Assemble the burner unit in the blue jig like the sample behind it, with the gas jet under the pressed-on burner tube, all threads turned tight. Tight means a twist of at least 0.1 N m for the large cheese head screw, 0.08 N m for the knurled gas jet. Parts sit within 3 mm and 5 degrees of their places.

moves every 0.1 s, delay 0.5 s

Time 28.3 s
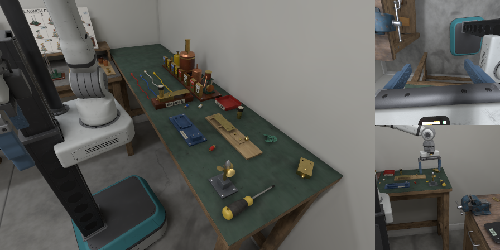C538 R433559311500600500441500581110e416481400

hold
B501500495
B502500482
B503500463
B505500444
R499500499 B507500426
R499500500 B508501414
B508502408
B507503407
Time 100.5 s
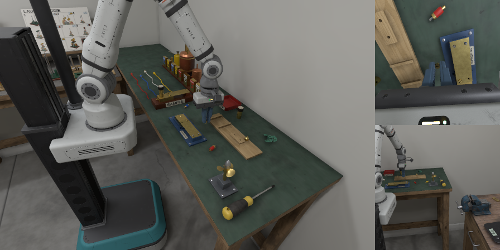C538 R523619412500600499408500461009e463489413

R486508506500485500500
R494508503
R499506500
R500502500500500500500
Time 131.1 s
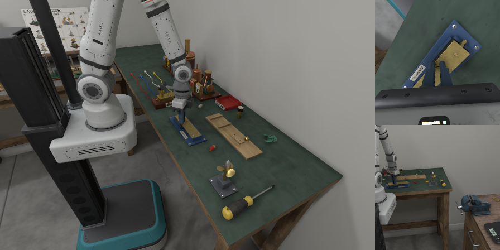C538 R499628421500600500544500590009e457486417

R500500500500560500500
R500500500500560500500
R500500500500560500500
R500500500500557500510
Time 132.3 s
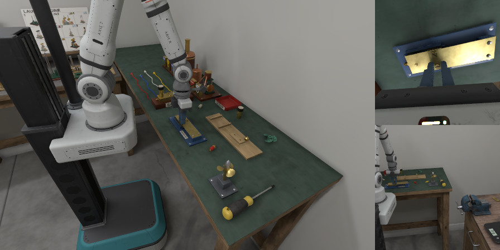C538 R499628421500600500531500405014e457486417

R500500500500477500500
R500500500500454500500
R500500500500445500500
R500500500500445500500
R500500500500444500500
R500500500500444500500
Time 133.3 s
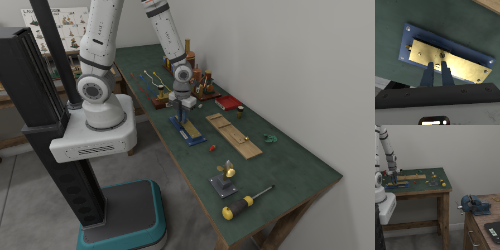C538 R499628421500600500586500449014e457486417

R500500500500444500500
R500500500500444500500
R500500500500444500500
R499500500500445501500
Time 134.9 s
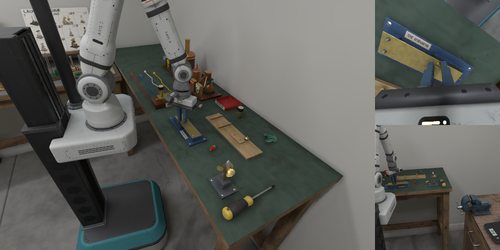C538 R499628421500600500407500537015e457486417

R500501501500500500500
hold
hold
hold
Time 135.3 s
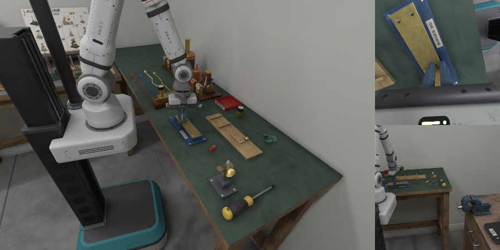C538 R499628421500600500402500483009e457486417

R500501501500525500500
R500501501500550500500
R500501501500560500500
R500501501500561500500
R501501501500561500500
R501501501500562500500
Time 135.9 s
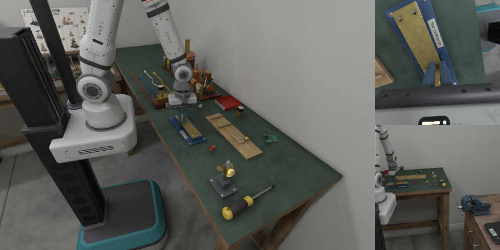C538 R499628421500600500402500481009e457486417

R501501501500562500500
R501501500500561500500
R501501500500561500500
R501501500500562500500
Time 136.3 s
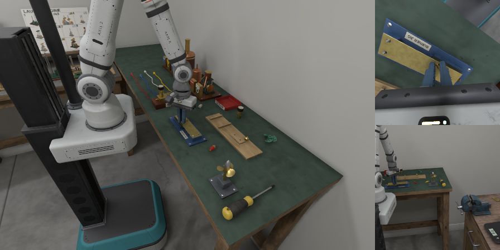C538 R499628421500600500417500556009e457486417

R501501500500562500500
R501501500500562500500
R501501500500561500500
R501501500500557500500
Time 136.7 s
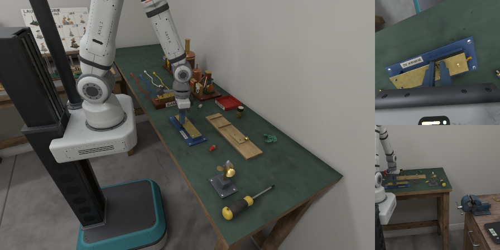C538 R499628421500600500491500600009e457486417

R501501499500537500500
hold
R500501499
R500501499500501500500
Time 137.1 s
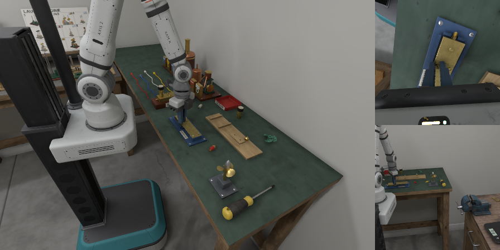C538 R499628421500600500572500570009e457486417

R500501499500504500500
R500501499500520500500
R500501499500534500500
R500501499500527500500
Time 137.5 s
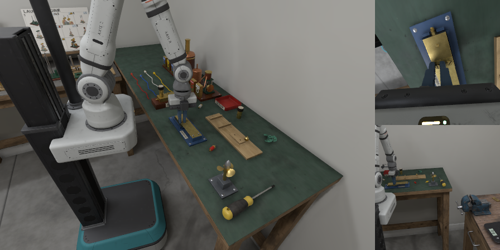C538 R499628421500600500597500523009e457486417

hold
R500501499500503500500
hold
hold
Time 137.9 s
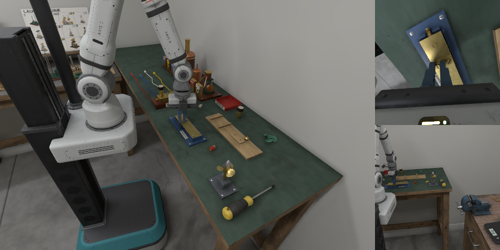C538 R499628421500600500600500505009e457486417

R500501499500520500500
R500501499500536500500
R500501499500528500500
hold
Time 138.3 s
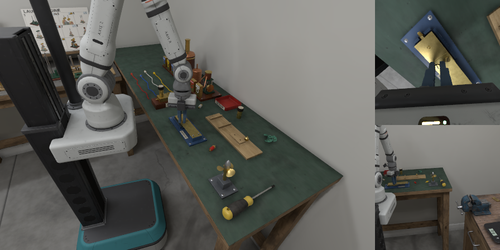C538 R499628421500600500599500488009e457486417

R499501499500503500500
hold
R499501499500504500500
R499501499500521501500
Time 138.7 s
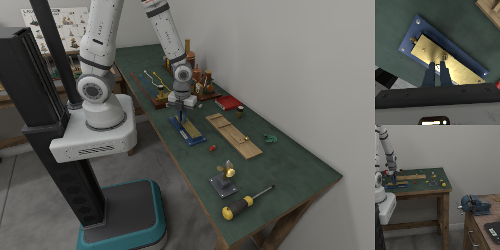C538 R499628421500600500591500459009e457486417

R499501499500540501500
R500501500500550500500
R500501500500549500510
R499501500500535500506
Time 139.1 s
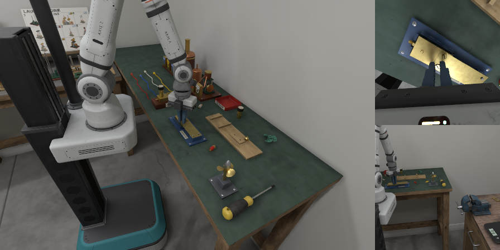C538 R499628421500600500589500455009e457486417

R499501500500519500500
R499501500500508500500
R499501499500503501500
hold
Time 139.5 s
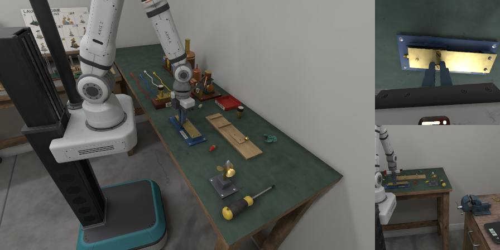C538 R499628421500600500552500414009e457486417

hold
R499501500500501500500
hold
hold
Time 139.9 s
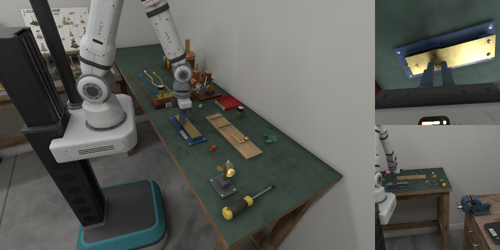C538 R499628421500600500529500404015e457486417

R500494500500500499500
R504488499500498496500
R516483495500485495500
R530482490499470495517
R537486488498460497500
R537492488497456499500
R535497489496453500500
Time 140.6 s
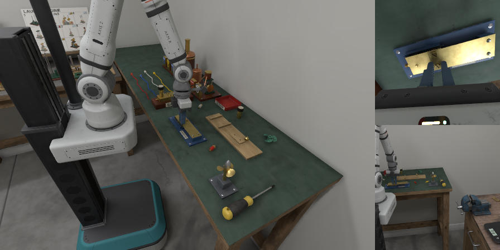C538 R499627421501600500528500404015e456486417

R533499489496452501500
R531499489497452502500
R530499490497452502500
R529500490497451501500
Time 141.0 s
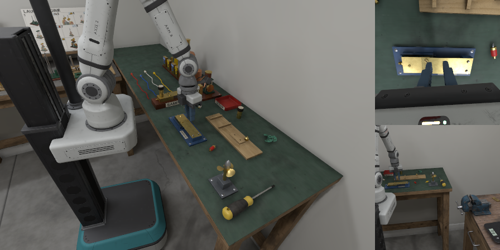C538 R510620417507600501562496421026e453485415

R529500491498451501500
R529500490498451501500
R529500490498451501500
R529500490499450501500
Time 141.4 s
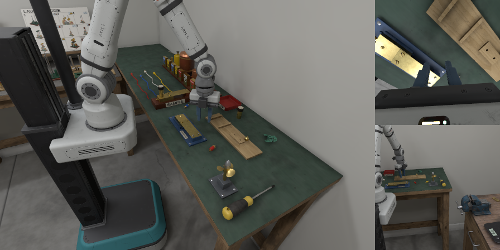C538 R524619412505600500598495480032e463488413

R530500490499450501500
R532501489499451500500
R533502489499451500500
R534504489499453500500
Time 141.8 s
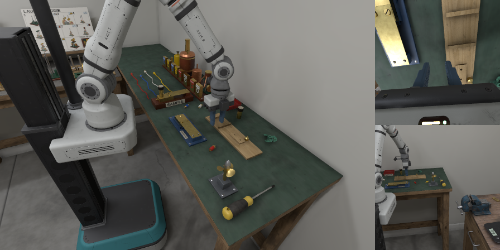C538 R537619408503600500586497550032e471493411

R534505489499456500500
R528508491499464500500
R521511493499473500500
R511511496500485501500
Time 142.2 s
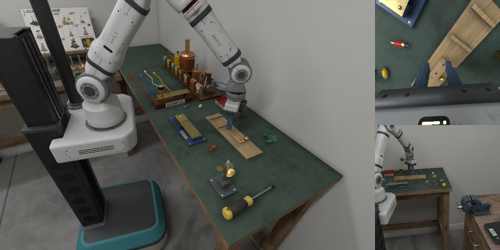C538 R550619403502600500531499595032e480499409

R504509499500494501500
R500505500
hold
hold
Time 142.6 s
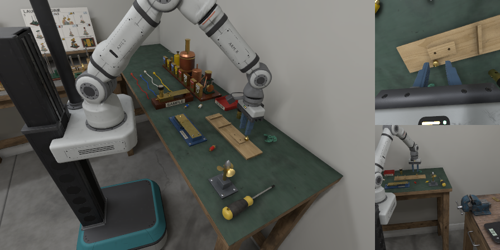C538 R564622399501600500468500595032e490507407

R500503501
R500507503
R500510503
R500511501
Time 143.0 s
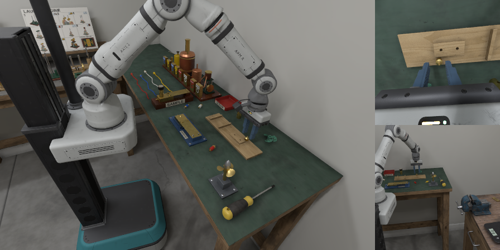C538 R567625398500600500455500589032e493511406

R500509500
R500506500
hold
hold
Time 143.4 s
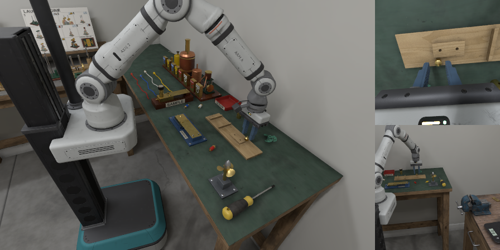C538 R567627398500600500455500589032e494511406

R499499499500500500468
hold
R500500500
hold
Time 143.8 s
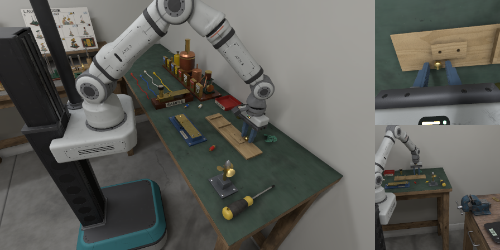C538 R567631399500600500455500589032e496513406

hold
hold
hold
hold
R500493500
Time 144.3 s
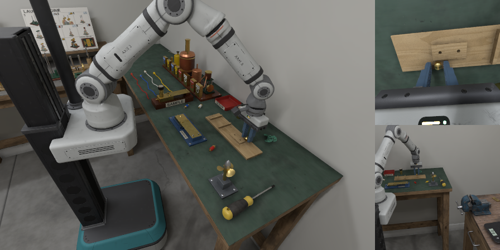C538 R567631398500600500455500589020e496513406

R497486501500497500500
R484477507500485500500
R470473514500470500500
R460478519500459500500
R455487521500453501500
R455495521500450501500
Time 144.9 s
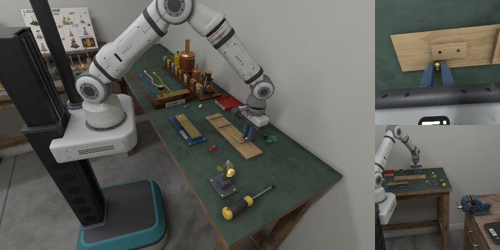C538 R567630398500600500455500589014e495513406

R456498520500449500500
R458499519500449500500
R459499519500450501500
R460500519500450501500
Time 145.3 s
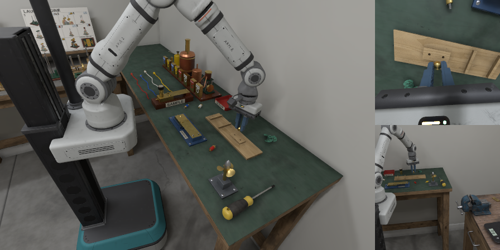C538 R556620404501600500424501565014e485502409

R459500519500449501500
R458500519500449501500
R456500520501450500500
R454501521501452500500
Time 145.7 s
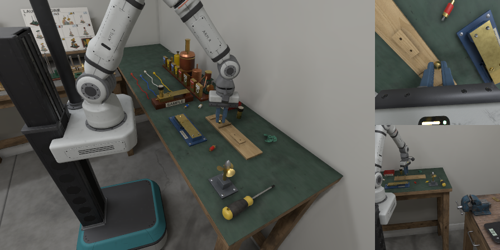C538 R537619413501600500400501496014e472494414

R454502521500456501500
R462503518500466501500
R473505513500477500500
R486507507501488500500
